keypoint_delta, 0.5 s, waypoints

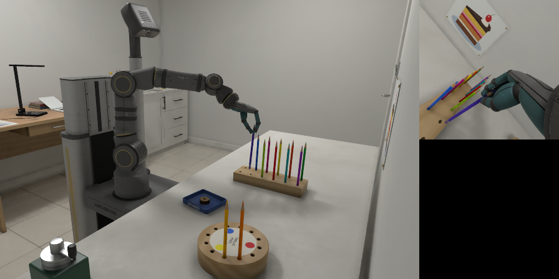R 161 262 1032, 24 96 -11, 89 -26 -38, 0, tips 13 33 103, 20 46 105, 5 43 105. Base. Camera 1252, 1 28 96, 100 -3 0

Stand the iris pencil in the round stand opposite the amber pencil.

R448492327519485441511471424t500503499i499498499m501500499 B500500500
